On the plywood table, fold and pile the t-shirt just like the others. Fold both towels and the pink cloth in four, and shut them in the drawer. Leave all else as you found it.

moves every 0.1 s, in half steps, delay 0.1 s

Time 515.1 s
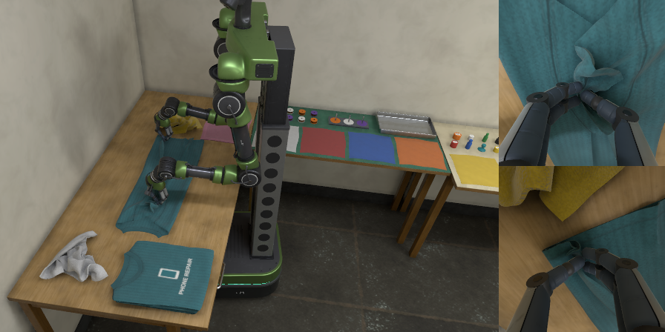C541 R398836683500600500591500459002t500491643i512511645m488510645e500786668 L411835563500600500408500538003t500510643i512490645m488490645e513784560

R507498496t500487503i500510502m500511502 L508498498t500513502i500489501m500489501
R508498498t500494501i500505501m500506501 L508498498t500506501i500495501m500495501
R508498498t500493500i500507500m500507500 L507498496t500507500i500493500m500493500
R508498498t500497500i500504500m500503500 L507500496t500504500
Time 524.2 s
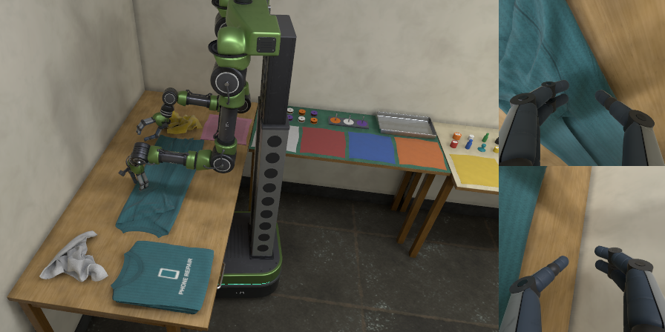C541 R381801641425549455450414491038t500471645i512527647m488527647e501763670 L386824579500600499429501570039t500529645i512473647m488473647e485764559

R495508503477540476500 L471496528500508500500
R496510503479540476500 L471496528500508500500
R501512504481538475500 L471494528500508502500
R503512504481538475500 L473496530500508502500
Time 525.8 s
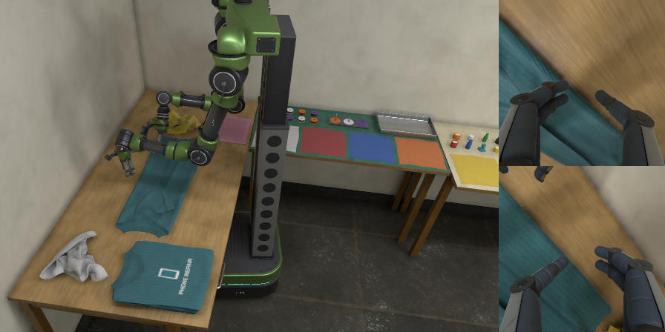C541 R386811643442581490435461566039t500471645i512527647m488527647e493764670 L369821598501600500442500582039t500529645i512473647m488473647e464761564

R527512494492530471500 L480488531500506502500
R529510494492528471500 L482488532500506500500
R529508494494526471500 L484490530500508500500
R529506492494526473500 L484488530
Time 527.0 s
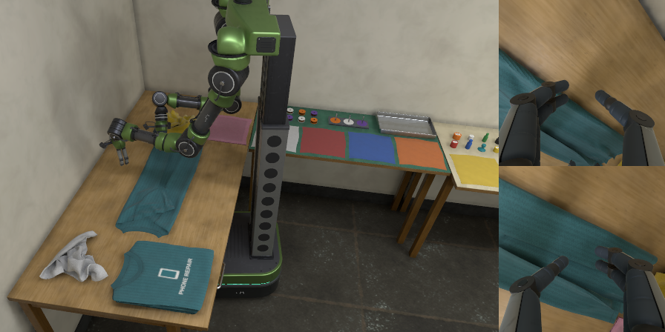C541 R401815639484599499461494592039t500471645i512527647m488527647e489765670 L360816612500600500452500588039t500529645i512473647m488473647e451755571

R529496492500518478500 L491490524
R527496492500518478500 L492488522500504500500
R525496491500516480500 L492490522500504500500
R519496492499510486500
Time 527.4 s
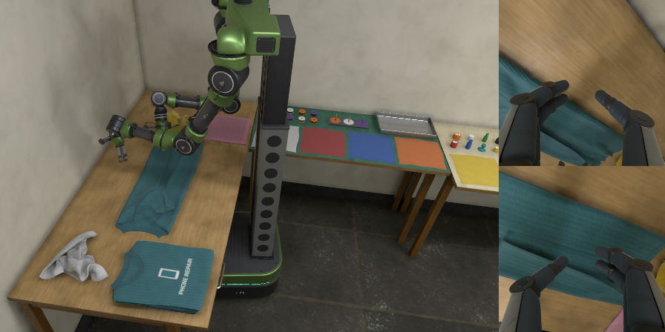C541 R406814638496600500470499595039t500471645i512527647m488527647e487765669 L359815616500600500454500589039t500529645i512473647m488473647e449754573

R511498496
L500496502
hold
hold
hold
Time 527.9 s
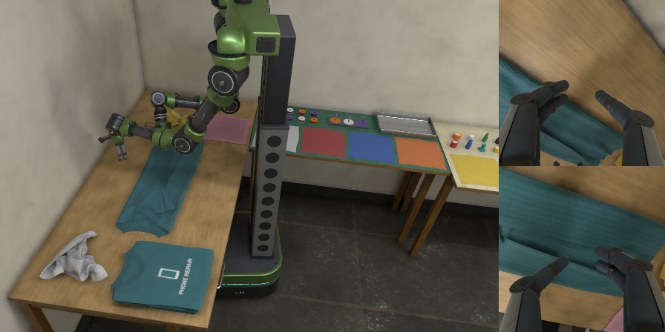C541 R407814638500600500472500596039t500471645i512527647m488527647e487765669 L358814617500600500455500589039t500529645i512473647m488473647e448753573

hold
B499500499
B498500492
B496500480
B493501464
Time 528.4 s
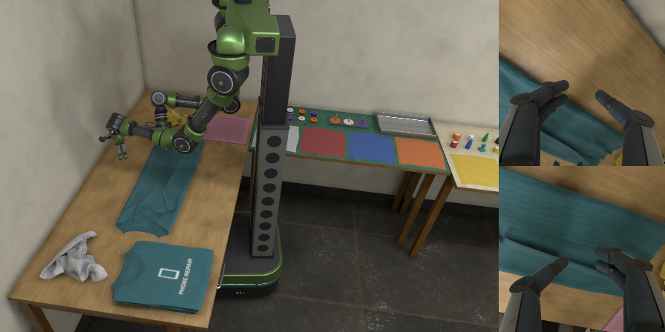C541 R408814640500600500475500597039t500471645i512527647m488527647e489765670 L359814621500600500457500590039t500529645i512473647m488473647e448753575

B490501450
B488502439
B486502432
B485502427
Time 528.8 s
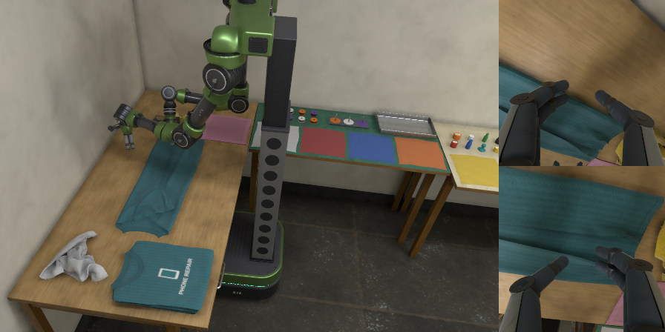C541 R417814654500600500489500599039t500471645i512527647m488527647e499765671 L366814642500600500470500595039t500529645i512473647m488473647e447753582

B485502425
B486502427
B487502432
B489501440
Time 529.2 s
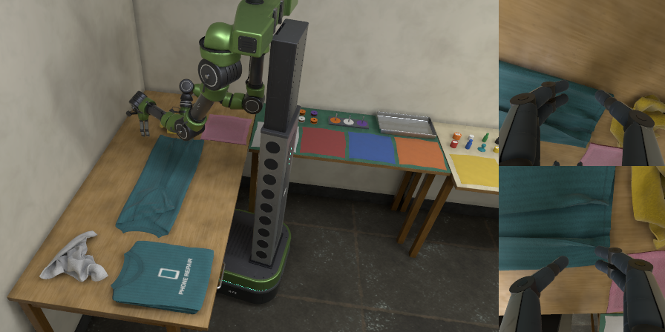C541 R436814673500600500512500599039t500471645i512527647m488527647e522765671 L383814674500600500493500600039t500529645i512473647m488473647e448753598

B491501452
B493501465
B496500480
hold
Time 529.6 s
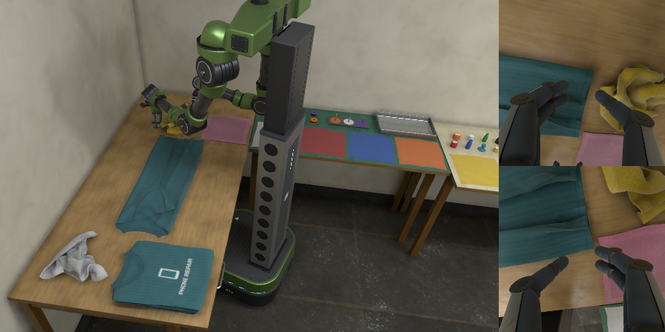C541 R446814681500600500523500597039t500471645i512527647m488527647e531765669 L393814687500600500504500600039t500529645i512473647m488473647e449753604

hold
hold
hold
hold
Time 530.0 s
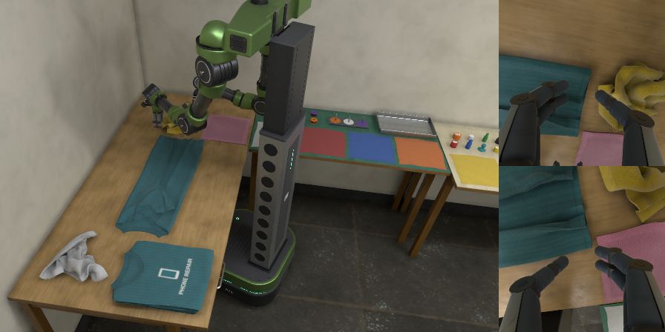C541 R445814681500600500523500597039t500471645i512527647m488527647e531765669 L393814687500600500504500600039t500529645i512473647m488473647e449753605

hold
R502504498m500501500 L502504498
R499512496 L501510496
R499520496 L501518496
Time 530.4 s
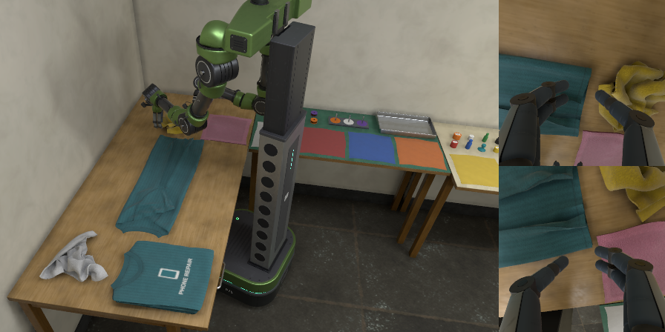C541 R445815681500600500523500597039t500471645i512527647m488528647e531765669 L393815687500600500504500600039t500529645i512473647m488473647e450753604

R499524494500498500500 L503524493500502500500
R501528494 L504530491
R501532494t500499500i500501500 L504532491t500501500i500499500m500499500
R501536494500498500500 L504534491500502500500
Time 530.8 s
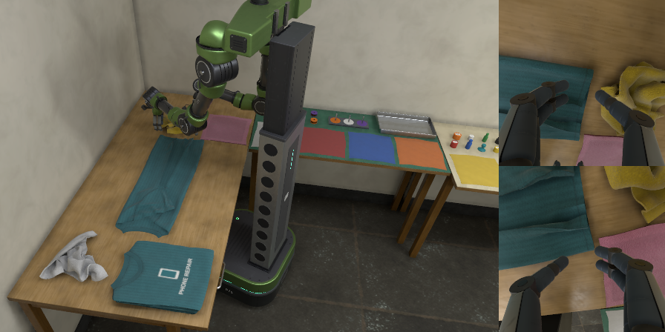C541 R445819680500600500522500597039t500471645i512527647m488528647e531765669 L393820686500600500505500600039t500529645i512473647m488472647e450753604

R499538494 L505536493
R499540494500498500500 L503538493500504500500
R499540494 L503540495
R499540496500498500500 L501540496
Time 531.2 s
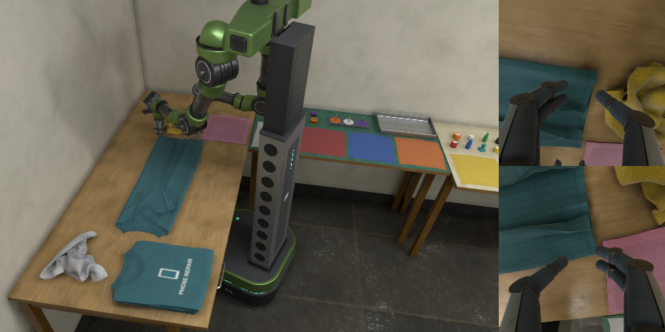C541 R445826679500600500521500598040t500471645i512528647m488528647e530765669 L394826685500600500507500600041t500529645i512472647m488472647e449753604

R501540496 L502540498502502500500
R502538498 L502538498
R502536498 L504536497
R502534498 L504534497
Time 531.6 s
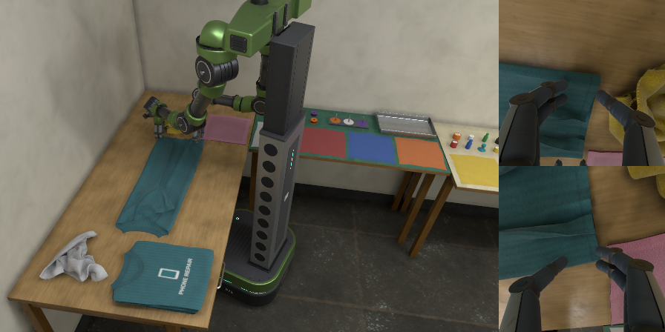C541 R445832679500600500521500598040t500471645i512528647m488528647e530765669 L394832685500600500508500600041t500529645i512472647m488472647e448752605

R502530498 L502530498
R502526498 L502526498
R500522500 L500520500
L502512500
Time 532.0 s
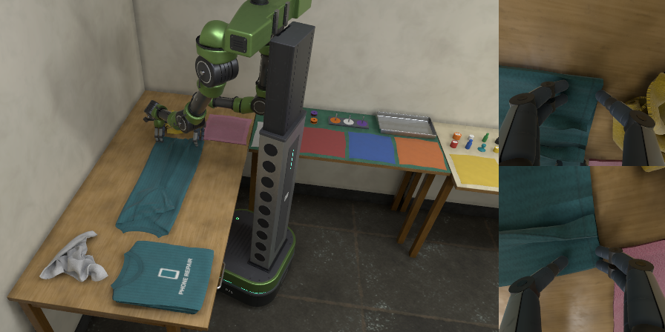C541 R445837679500600500521500598040t500471645i512528647m488528647e529765669 L394837685500600500508500600040t500529645i512472647m488472647e447751607

hold
hold
R502502498500498500500 L502502498
Li500499500
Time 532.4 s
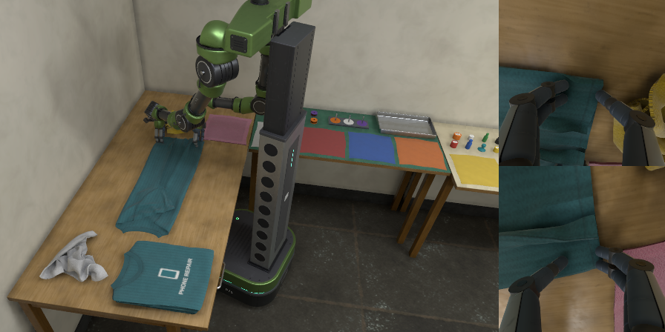C541 R445838679500600500521500598040t500471645i512528647m488528647e529765669 L394838685500600500508500600040t500529645i512472646m488472647e446751607

Ri500501500
R502502498500500500500t500503499i500497499m500498499 Lt500497500i500502500m500503500
Rt500509498i500493499m500493499 L501502496t500491498i500507499m500508499
R501502496t500516495i500487497m500488497 Lt500483495i500513497m500514497
R501502494t500522492i500482495m500482495 L503502493t500477491i500519494m500519494
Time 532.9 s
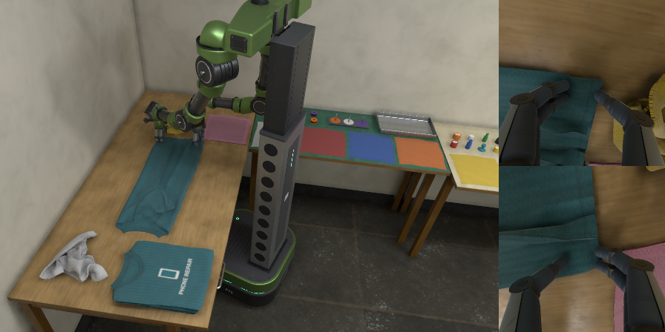C541 R445838679500600500520500598031t500476644i512524646m488524646e529765669 L394838685500600500508500600031t500524644i512476646m488476646e446751607

Rt500519493i500483495m500483495 L503500493t500481492i500517495m500517494
R501500494t500512496i500488497m500488497 Lt500489496i500511497m500511497
R501500494t500507499i500492499m500492499 L501498494t500496501i500507500
R501500494t500505500i500494499m500494499 L501500494t500498501i500504500m500503500
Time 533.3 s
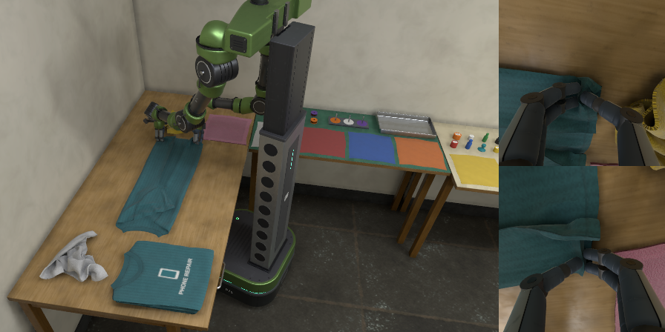C541 R444838678500600500520500598001t500492639i512510643m488510643e529765669 L394838684500600500508500600000t500507639i512490642m488490642e447751606

Rt500507498i500493498m500493498 L501500494t500495499i500507499m500506499
R501502494t500506498i500493498m500493498 L501502494t500495499m500506499
Rt500510496i500490497m500490497 Lt500490496i500509497m500510497
R501502494 L501502494t500490496i500509497
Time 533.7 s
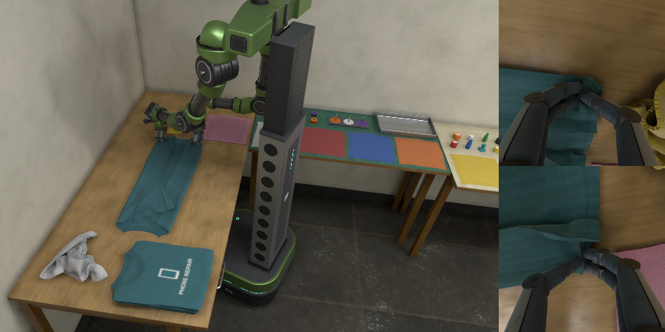C541 R444838677500600500520500598000t500492641i512509644m488510644e529765669 L394838683500600500508500600000t500507641i512491644m488491644e447752606

R501502494t500513494i500488495m500487495 L501502494t500487494i500511495m500512495
R501504494i500487495 L500502492i500512495
R501504494t500514493m500486494 Lt500486494m500513495
R501504494 L500502492
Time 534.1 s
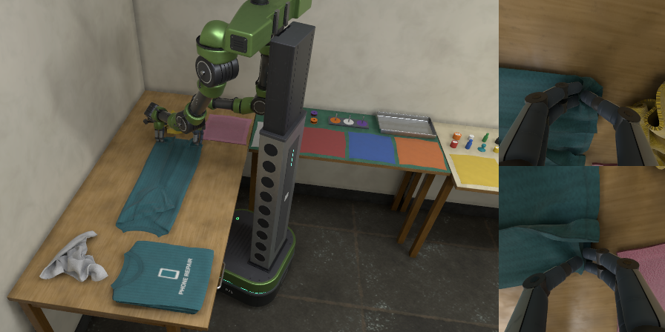C541 R444838677500600500520500598000t500493641i512509644m488510644e529765669 L394838683500600500508500600000t500507641i512492644m488491644e447752605

Lt500486493i500513495
R501504496 Lm500514494
Lt500485493
hold
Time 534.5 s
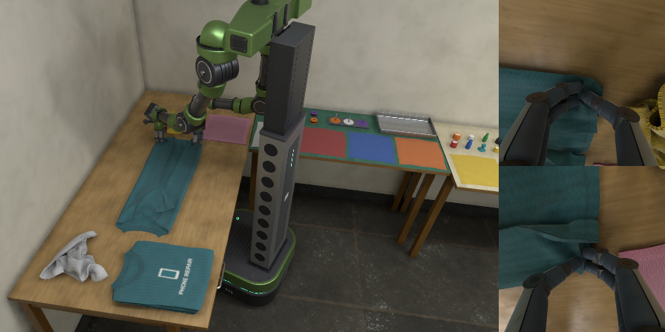C541 R444838676500600500520500598000t500493641i512509644m488510644e529765669 L394838682500600501508499600000t500507642i512492645m488491645e447752605

hold
Lt500485492i500514494m500515493
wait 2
R501496496 L499496494
R502488491 L498486492
R504478489 L498476490
R503468487i500487494 L498468490
R503460485 L498460488
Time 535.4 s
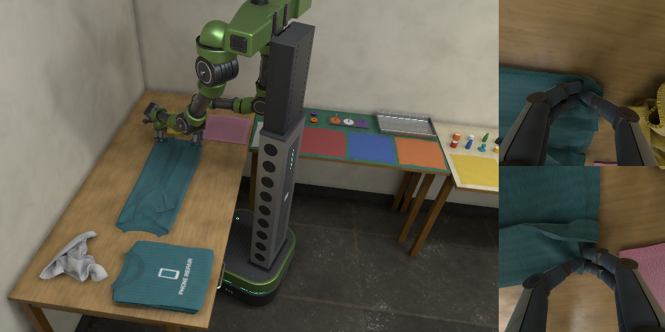C541 R444837675500600500520500598000t500492641i512509645m488510644e529765669 L393837682500600500508500600000t500507642i512492645m488491645e448753604

R502456481 L497454486
R502454479 L497452484
R502452477 L498452480
R499452476 L498450480
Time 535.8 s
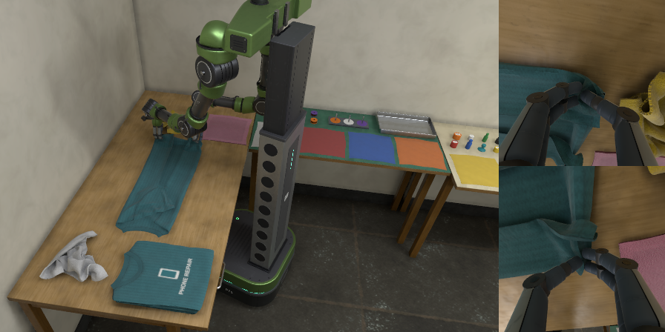C541 R445829672500600500520500598000t500492641i512508645m488510644e532765669 L393829679500600500508500600000t500507642i512492645m488491645e450755600

R499450474 L497450476
R499450474 L499450474
R498452472 L497450474
R496454472 L498454472
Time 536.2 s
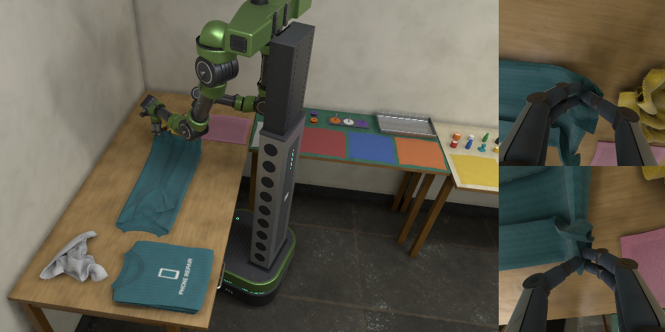C541 R444821668500600500520500598000t500492641i512508645m488510644e533765669 L392821676500600501508499600000t500507642i512492645m488491645e452757597

R496456472 L498458472
R497460474 L499460474
R497464476 L497464476
R500470478 L498470478
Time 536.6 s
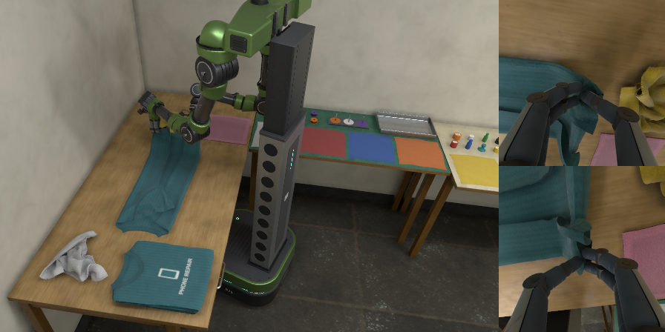C541 R443815664500600500520500598000t500492641i512508645m488510644e532765669 L391814671500600501508499600000t500507642i512492645m488491645e454758594

R500474482 L498476480
R502484487 L501484485
hold
L502496498
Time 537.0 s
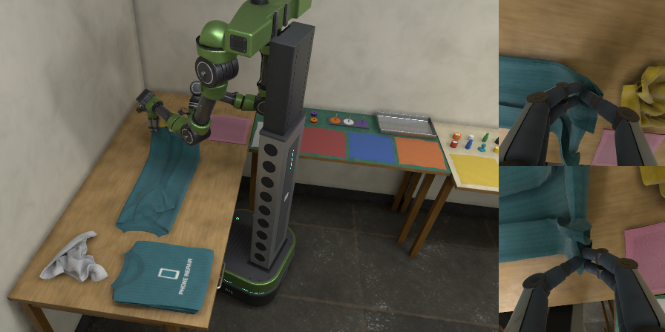C541 R443811662500600500520500598000t500492641i512508645m488510644e532765669 L391811669500600500508499600000t500507642i512492645m488491645e454758593

hold
hold
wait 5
R501490494 L501490494
R499482486 L499482486
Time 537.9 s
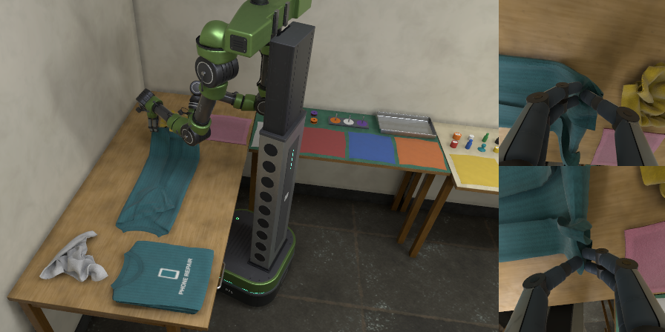C541 R443811661500600500520500598000t500492641i512508645m488510644e532765669 L391811669500600500508500600000t500507642i512492645m488491645e454758593

R500472478 L500472478
R498466472 L498464472
R500458467 L498458468
R497454464 L497454464
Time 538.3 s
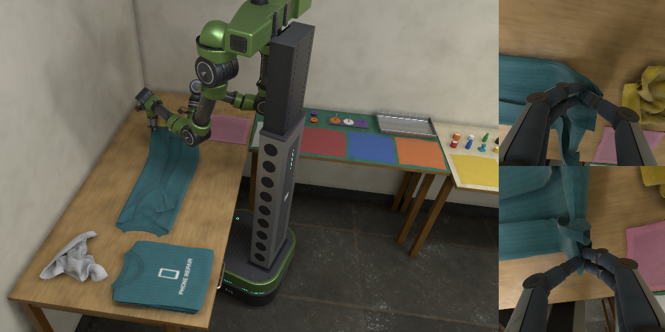C541 R443807658500600500520500598000t500492641i512508645m488510644e531765669 L391806665500600501508499600000t500507642i512492645m488491645e455759591

R498450462 L496452462
R498450460 L496448460
R498448460 L496448460
R498450462 L498450462
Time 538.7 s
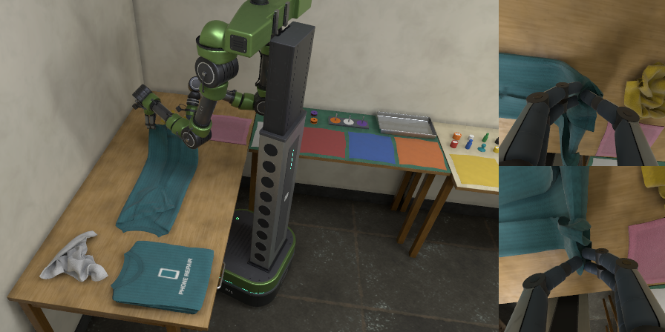C541 R442799652500600500520500598000t500492641i512508645m488510644e529765669 L390799659500600501508499600000t500507642i512492645m488491645e455760589

R497452464 L497454464
R499458465 L498458468
R498462472 L498462470
R499470476 L499468476
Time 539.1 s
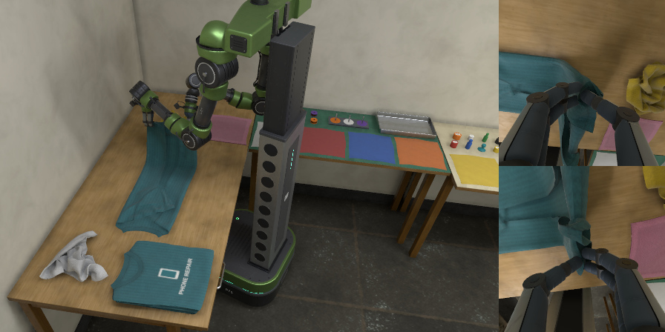C541 R442791646500600500520500598000t500492641i512508645m488510644e526765669 L389791654500600501508499600000t500507642i512492645m488491645e455760588

R501480485
R502490491 L500488492
hold
hold
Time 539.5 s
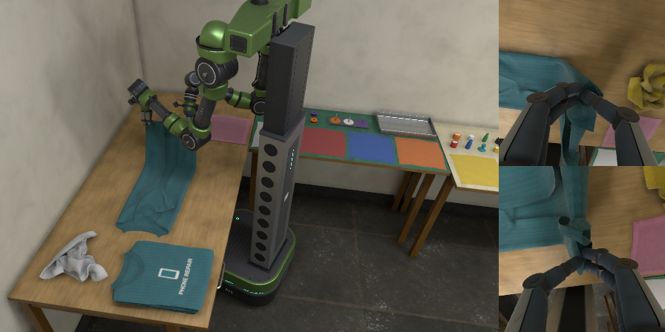C541 R441788644500600500520500598000t500492641i512508645m488510644e525765669 L389788651500600500508500600000t500507642i512492645m488491645e455760587

L502498500
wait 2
R502498500
B500501500
B498507500
B494517500
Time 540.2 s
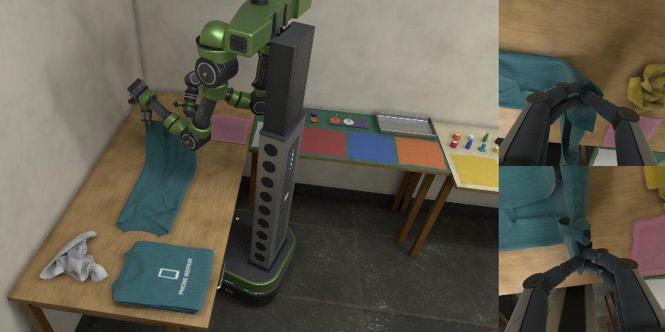C541 R441788644500600500520500598000t500492641i512508645m488510644e524765668 L389788651500600500508500600000t500507642i512492645m488491645e455760586

B489529500
B486540500
B483549500
B480556500
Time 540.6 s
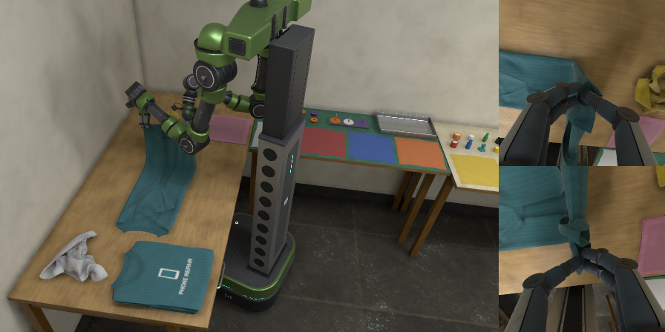C541 R440788630500600500520500598000t500492641i512508645m488510644e522765652 L387788638500600500508500600000t500507642i512492645m488491645e453760570

B478561500
B478563500
B478563500
B478560500
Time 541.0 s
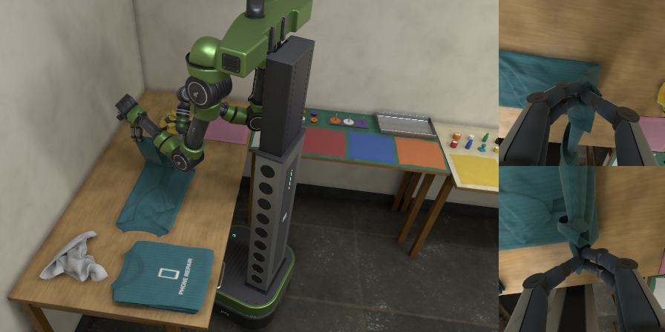C541 R436788603500600500520500598000t500492641i512508645m488510644e519765624 L384788610500600500508500600000t500507642i512492645m488491645e449760543

B480556500
B482550501
B486542501
B489531500
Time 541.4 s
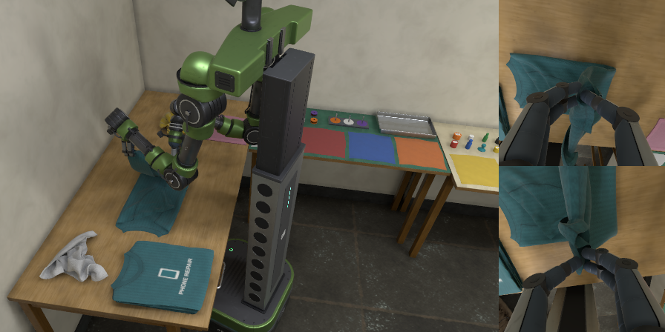C541 R433788578500600500520500598000t500492641i512508645m488510644e516765602 L380788585500600501508499600000t500507642i512492645m488491645e447760520

B493519500
B497508500
hold
hold
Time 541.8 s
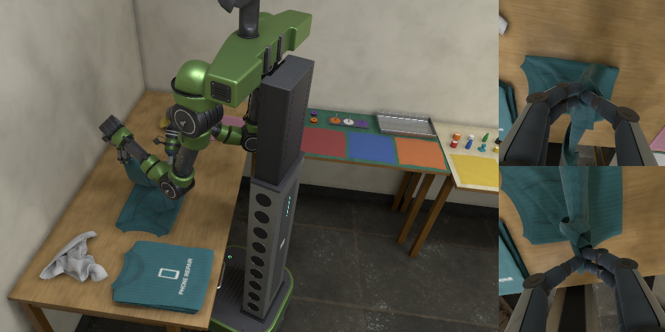C541 R432788570500600500520500598000t500492641i512508645m488510644e516765596 L379788577500600501508499600000t500507642i512492645m488491645e446760515

hold
hold
hold
hold
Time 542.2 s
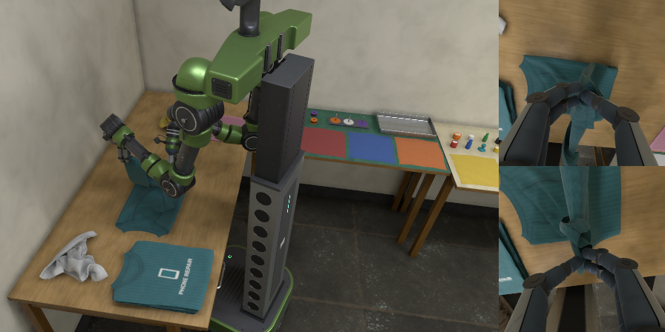C541 R432788572500600500520500598000t500492641i512508645m488510644e515765597 L380788579500600500508500600000t500507642i512492645m488491645e446760515

hold
hold
hold
hold
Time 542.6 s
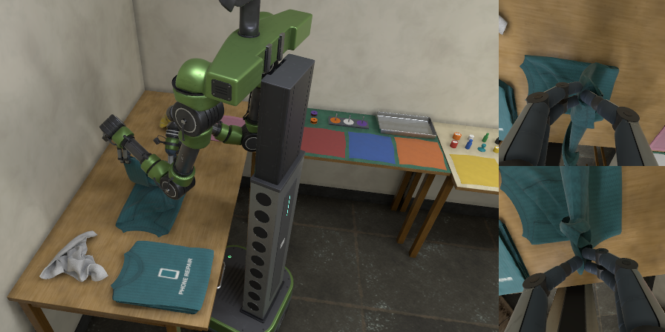C541 R432788571500600500520500598000t500492641i512508645m488510644e515765596 L379788578500600500508500600000t500507642i512492645m488491645e446760515

hold
hold
hold
R501504494 L503504493
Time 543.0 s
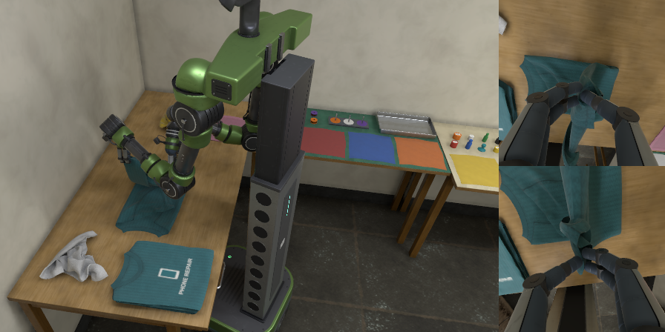C541 R432788571500600500520500598000t500492641i512508645m488510644e515765596 L379788578500600500508500600000t500507642i512492645m488491645e446760515

R499510486 L502510487
R498518480 L500516480
R497522474 L501520473
R496526470 L500526469
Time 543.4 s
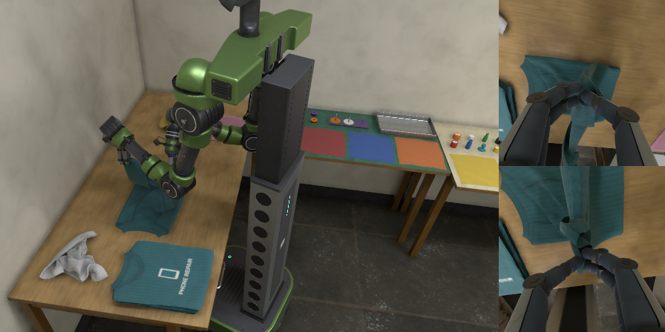C541 R432790569500600500520500598000t500492641i512508645m488510644e515765596 L379790576500600500508500600000t500507642i512492645m488491645e447761513

R495528466 L500530467
R495532466 L499532465
R493534465 L499534464
R492538463 L500538461
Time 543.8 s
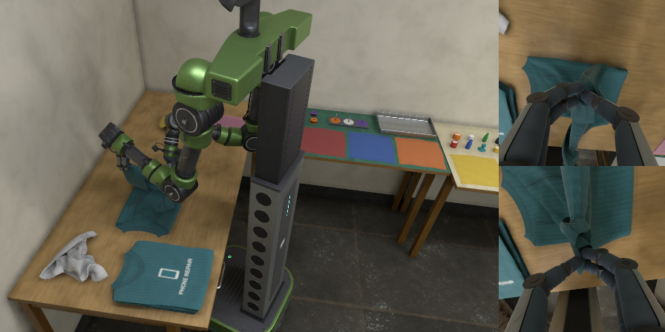C541 R431795564500600500520500598000t500492641i512508645m488510644e515765596 L379795571500600501508499600000t500507642i512492645m488491645e450762510

R494540460 L500542459
R496542460 L498544460
R496544458 L498544460
R496546460 L498546460
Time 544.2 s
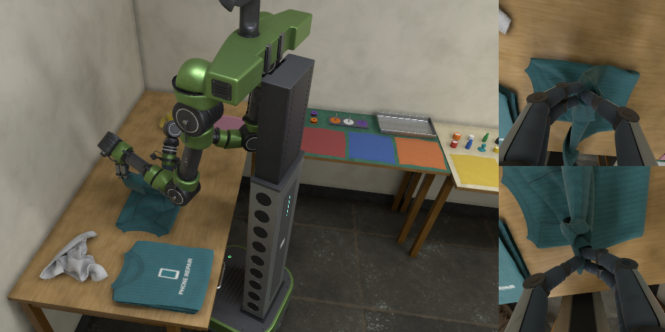C541 R429801559501600500520500598000t500492641i512508645m488510644e515764596 L378801566500600501508499600000t500507642i512492645m488491645e452762508

R496548460 L498548460
R496550460 L498550460
R496550460 L496550460
R496552462 L496550460
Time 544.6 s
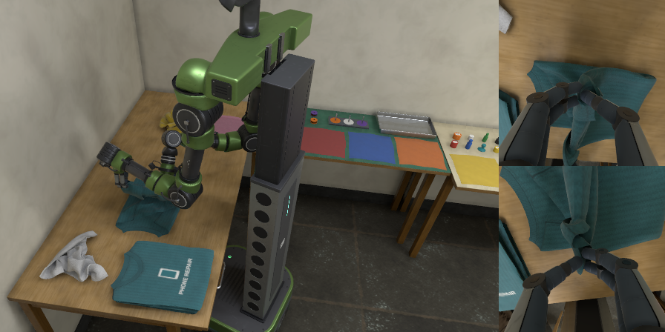C541 R428810551501600500520500598000t500492641i512508645m488510644e513764595 L378810558500600501508499600000t500507642i512492645m488491645e455763505

R496550462 L496550462
R497550466 L499550464
R497550466 L500550467
R498548470 L498548470
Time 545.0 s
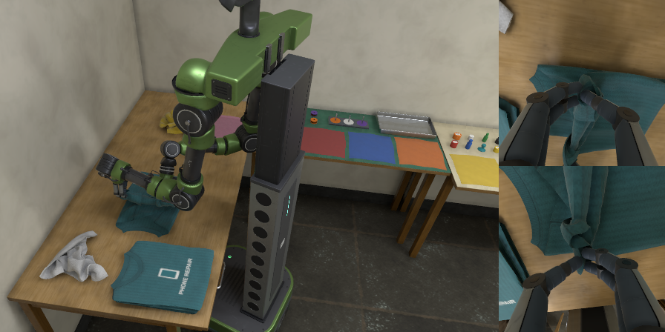C541 R427818545501600500520500598000t500492641i512508645m488510644e511764593 L377818552500600501508499600000t500507642i512492645m488491645e456763503

R499548474 L499548474
R500544478 L497544476
R500542480 L500542480
R500538482 L499538484
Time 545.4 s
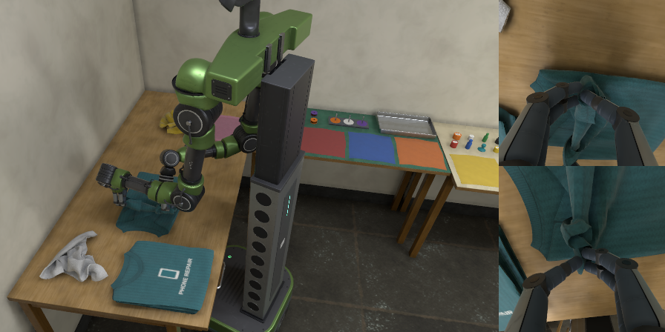C541 R427826541501600500520500598000t500492641i512508645m488510644e509764592 L376826548501600501508499600000t500507642i512492645m488491645e456763503

R501536485 L499536486
R502532487 L502532487
R502528491 L500526490
R501518494 L501516494
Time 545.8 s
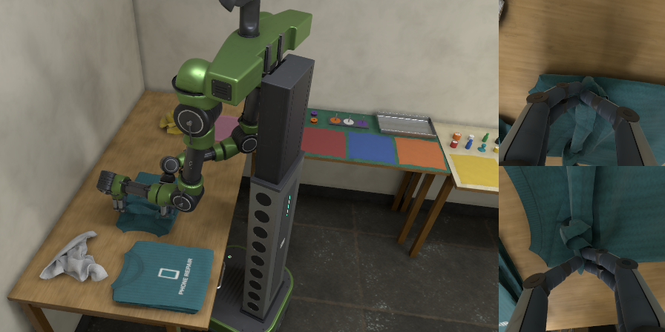C541 R427831539500600500520500598000t500492641i512508645m488510644e508764591 L376831546500600500508499600000t500507642i512492645m488491645e456763502

L502508498
hold
hold
hold
